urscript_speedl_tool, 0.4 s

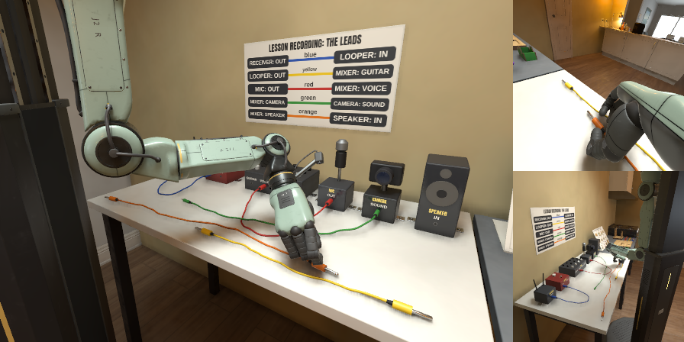R 132 348 504, 42 91 -7, -17 0 -99, 16, tips 22 32 129, 23 81 130, 8 52 89, -14 48 80. Base. Camera 375, 0 30 96, 100 1 0

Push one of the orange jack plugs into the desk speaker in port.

speedl(in_tool([-0.028, 0.027, 0.062, -0.08, 0.00, 0.18]), a=5)
rq_move(234)
set_thumb([0.000, 0.000, 0.000])
set_index([0.004, -0.013, 0.000])
set_middle([0.000, 0.000, 0.000])
set_ring([0.000, 0.000, 0.000])
set_base([0.000, 0.000, 0.000])
